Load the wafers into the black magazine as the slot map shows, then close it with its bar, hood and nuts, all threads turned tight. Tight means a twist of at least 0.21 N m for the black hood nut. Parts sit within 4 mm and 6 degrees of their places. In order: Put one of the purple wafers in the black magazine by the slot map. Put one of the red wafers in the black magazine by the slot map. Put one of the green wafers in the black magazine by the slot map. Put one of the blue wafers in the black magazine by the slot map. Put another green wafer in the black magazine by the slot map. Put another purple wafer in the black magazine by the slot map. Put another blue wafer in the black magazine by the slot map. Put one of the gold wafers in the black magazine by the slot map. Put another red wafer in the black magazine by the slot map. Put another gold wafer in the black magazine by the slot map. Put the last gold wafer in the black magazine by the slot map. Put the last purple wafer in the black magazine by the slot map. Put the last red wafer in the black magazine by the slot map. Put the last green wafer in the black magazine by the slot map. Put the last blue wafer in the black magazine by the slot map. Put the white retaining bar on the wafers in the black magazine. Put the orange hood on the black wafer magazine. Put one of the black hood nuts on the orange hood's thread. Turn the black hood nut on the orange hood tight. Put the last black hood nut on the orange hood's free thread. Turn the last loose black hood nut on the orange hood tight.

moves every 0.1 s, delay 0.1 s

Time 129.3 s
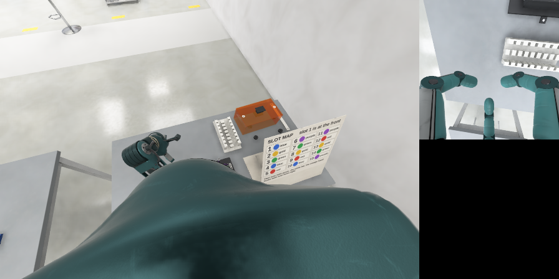C563 R443656308494600507487507401046t500469636i527516637m473515637e482645255

R501500500 B479501449
B477501443
B475501437
B472502431
B471502426
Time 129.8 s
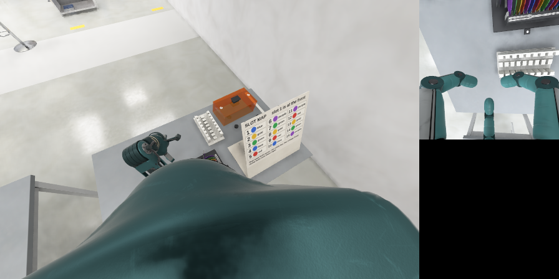C563 R443656308494600507487507401046t500469636i527516637m473515637e483645254

B470502424
R500500500 B469502421
B467503418
B467503416
B467503418
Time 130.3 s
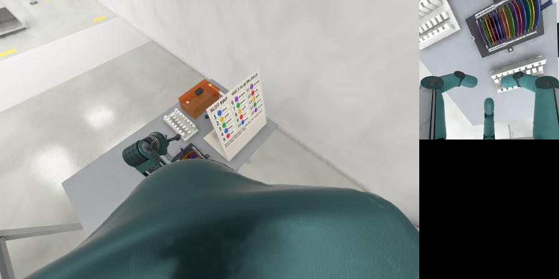C563 R443656309494600507487507401046t500469636i527516637m473515637e483645254

B467503419
B467503419
B468503420
B469503422
B471503426
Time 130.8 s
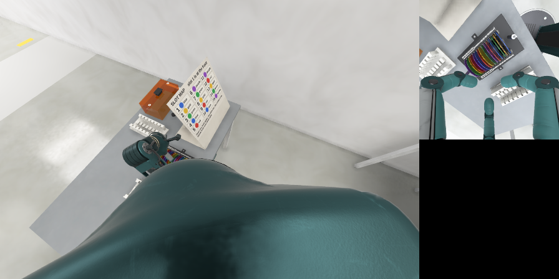C563 R443656309494600507487507401046t500469636i527516637m473515637e481645256

B472502430
B474502435
B476502439
R499500500 B478502444
B480502451
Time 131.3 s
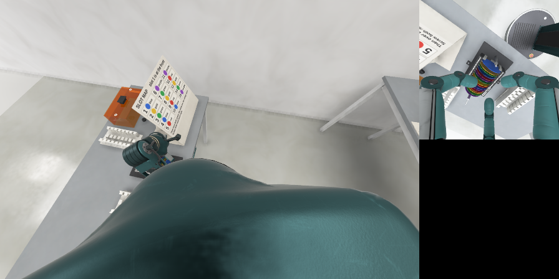C563 R443656309494600508487507401046t500469636i527516637m473515637e482645255

R499500500 B483502458
B486501464
B489501472
B492501478
B495501486
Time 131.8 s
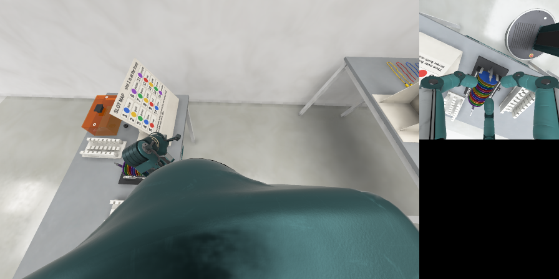C563 R443656309494600508487507401046t500469636i527516637m473515637e481645256

R499500500 B499501493
hold
hold
hold
hold
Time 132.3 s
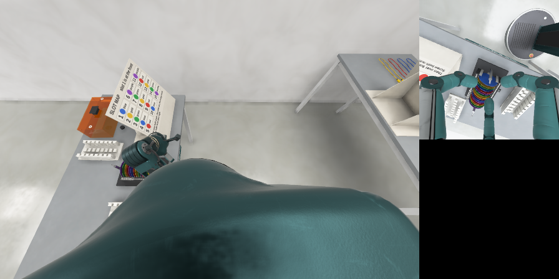C563 R443656308494600508487507401046t500469636i527516637m473515637e481645256

hold
hold
hold
hold
B501500499
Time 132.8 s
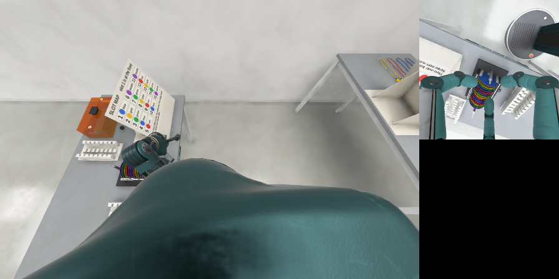C563 R443656308494600508487507401046t500469636i527516637m473515637e481645256

B505500497
B511500494
B518500488
B524499482
B529499476
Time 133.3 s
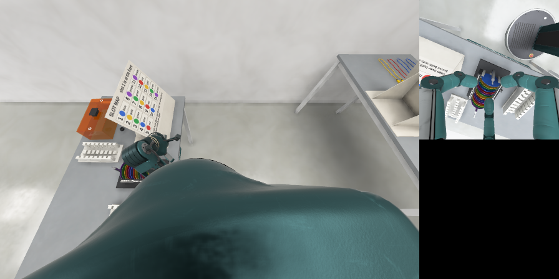C563 R443656309494600508487507401046t500469636i527516637m473515637e481645258

B535499473
B540498471
R501500501 B545498467
B549497466
B554497465
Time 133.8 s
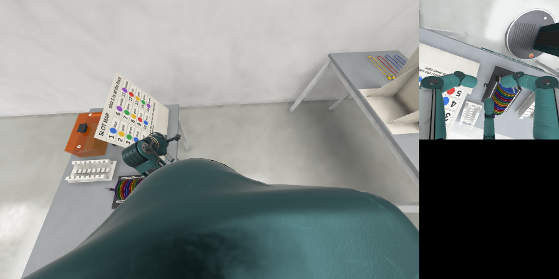C563 R443656309494600508487507401046t500469636i527516637m473515637e481645257

B558497465
B563496464
B566496462
B568496463
B570496463
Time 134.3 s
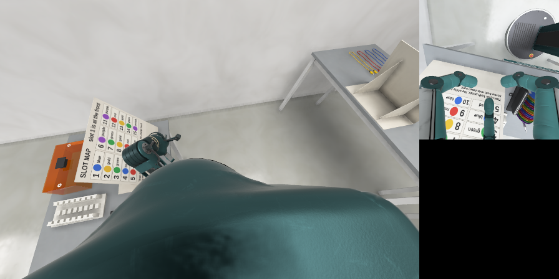C563 R443656309494600508487507401046t500469636i527516637m473515637e481645256

B571496463
B573496463
B575496462
B574496462
B574496462
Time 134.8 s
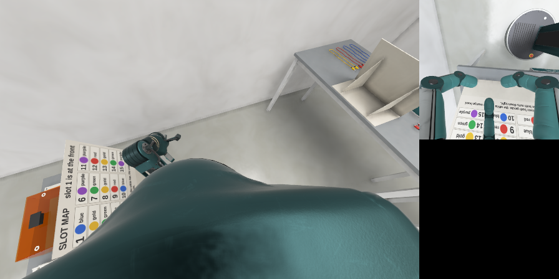C563 R443656309494600508487507401046t500469636i527516637m473515637e481645260

B574496463
B573497464
B572497464
B569497464
B566497465
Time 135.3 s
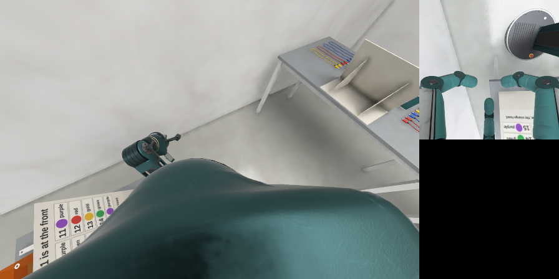C563 R443656308494600507487507401046t500469636i527516637m473515637e481645256

B563497468
B560498470
B556498473
B552498474
B548498477
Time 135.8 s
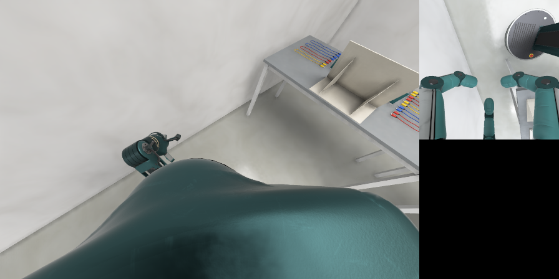C563 R443656308494600507487507401046t500469636i527516637m473515637e481645256

B543499480
B537499484
R500499498 B532499486
B527500489
B521500493
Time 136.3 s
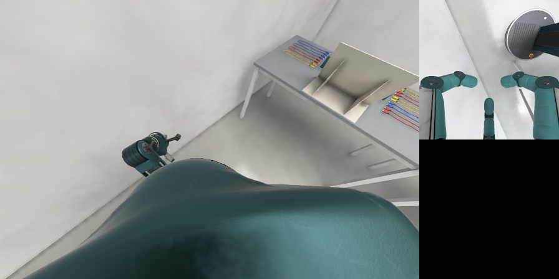C563 R443656308494600507487507401046t500469636i527516637m473515637e481645257

B515500495
B509500496
hold
B502500501
B505500506
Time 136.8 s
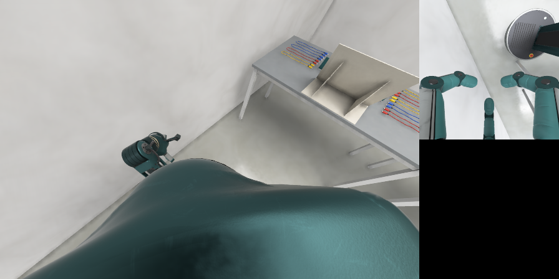C563 R443656308494600507487506401046t500469636i527516637m473515637e481645255

B509500513
B512500520
B515500526
R499501501 B518500532
B521501538
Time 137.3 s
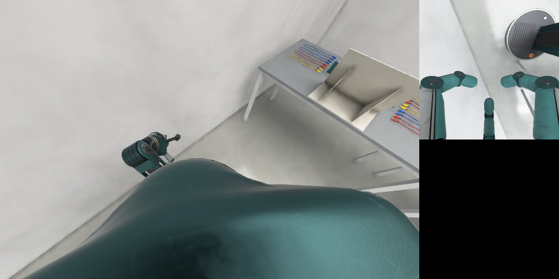C563 R443656308494600508487507401046t500469636i527516637m473515637e481645256

B525501544
R499500500 B528501549
B531502554
B533502560
B536502562
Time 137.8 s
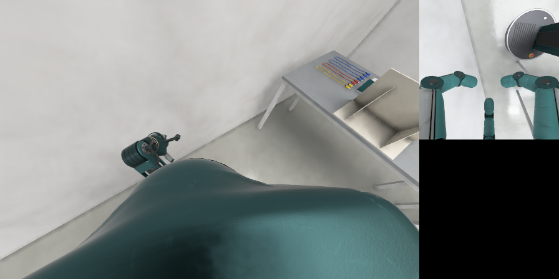C563 R443656308494600508487507401046t500469636i527516637m473515637e480645257

B539503566
B541503571
R499500500 B542504573
B544504575
B547504577
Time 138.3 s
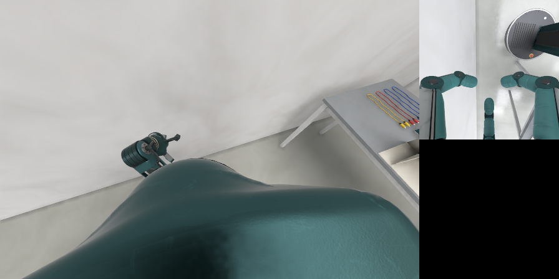C563 R443656308494600508487507401046t500469636i527516637m473515637e481645256

B548504578
B550505582
B550505583
B551505583
B552505583
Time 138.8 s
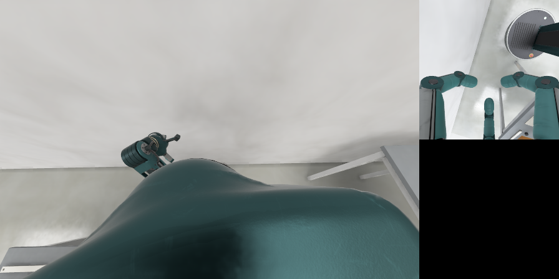C563 R442656308494600507487507401046t500469636i527516637m473515637e479645258

B553505584
B553505584
B553505584
B552505584
B552505584
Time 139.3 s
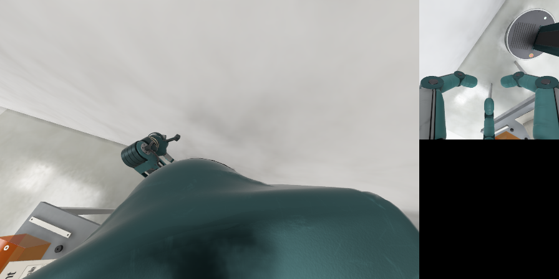C563 R442656308494600507487507401046t500469636i527516637m473515637e479645258

B551505583
B551505582
B549505580
B548505577
B547504574
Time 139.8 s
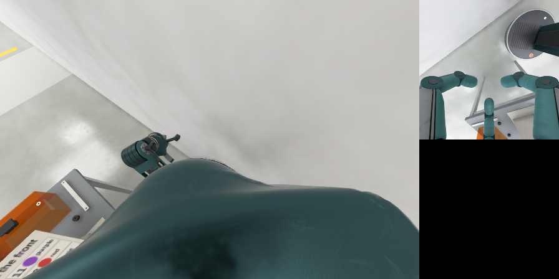C563 R443656308494600507487507401046t500469636i527516637m473515637e481645256

B545504571
B543504569
B541504564
B539503559
B536503555
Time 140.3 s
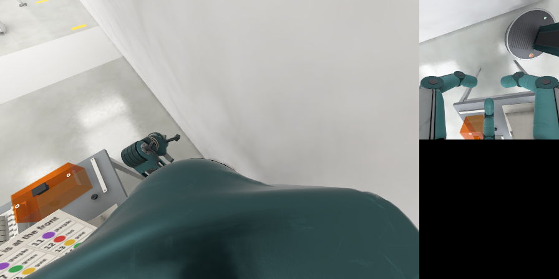C563 R443656308494600507487507401046t500469636i527516637m473515637e480645257

B534503551
B531502546
B529502540
R501500500 B526502536
B523501531
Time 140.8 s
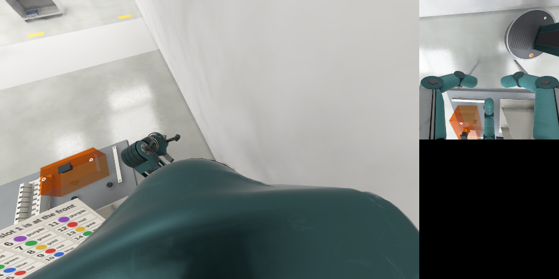C563 R443656308494600507487507401046t500469636i527516637m473515637e481645256

B519501526
B516501522
B513501519
B511501515
B507501510
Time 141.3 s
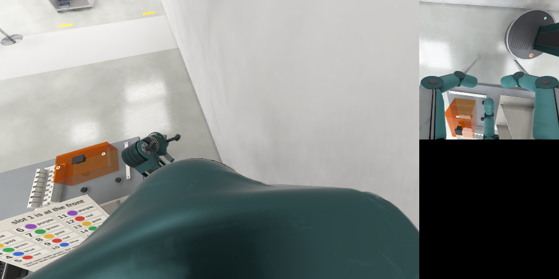C563 R443656308494600508487507401046t500469636i527516637m473515637e481645256

B503500505
hold
hold
hold
hold
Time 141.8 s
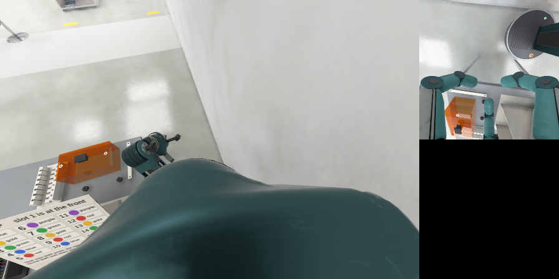C563 R443656308494600508487507401046t500469636i527516637m473515637e481645256

hold
hold
hold
hold
hold
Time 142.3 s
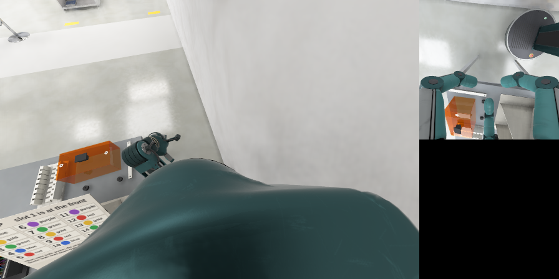C563 R443656308494600508487507401046t500469636i527516637m473515637e481645256

B504500500
B510500500
B517500498
B524500495
B531500494
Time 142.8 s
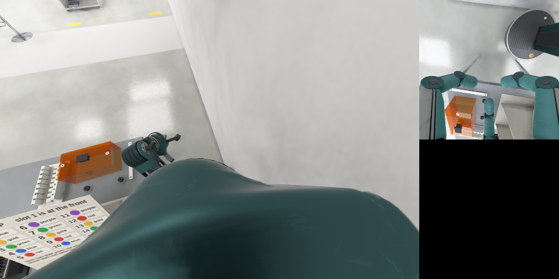C563 R443656309494600508487507401046t500469636i527516637m473515637e480645258

B537499493
B543499493
B549499494
B554499496
B559499496
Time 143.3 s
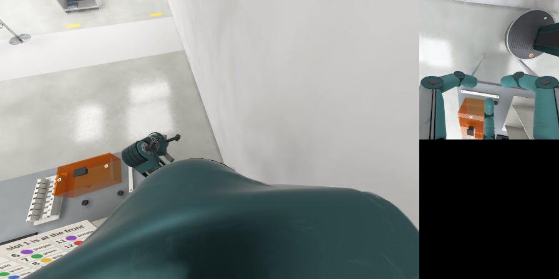C563 R443656309494600508487507401046t500469636i527516637m473515637e480645260

B563499497
B566498497
B569498498
B571499500
B572499502
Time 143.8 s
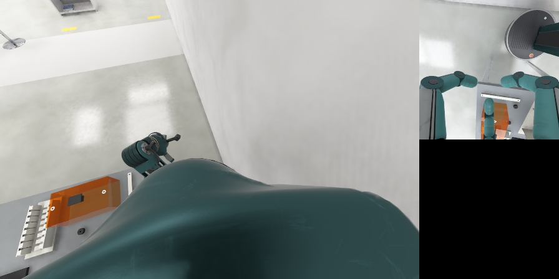C563 R443656308494600508487507401046t500469636i527516637m473515637e480645260

B573499501
B573499501
B573499501
B571499501
B568499502
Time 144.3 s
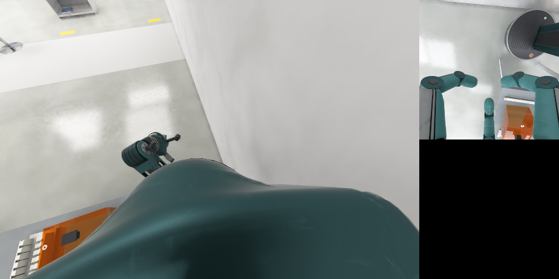C563 R443656308494600508487507401046t500469636i527516637m473515637e481645256

B566500502
B562500502
B558500501
B554500500
B549500500
